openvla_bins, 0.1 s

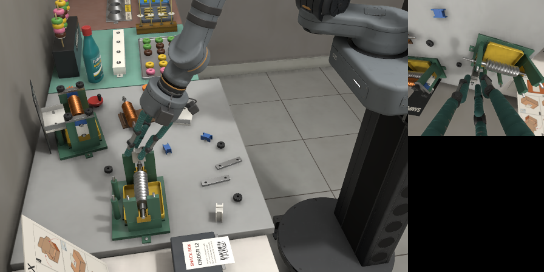R -172 36 1033, -47 72 50, 82 57 -5, 27. Base. Camera 821, 0 -77 -64

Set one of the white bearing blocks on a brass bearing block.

128 129 129 128 128 128 48 128 128 128
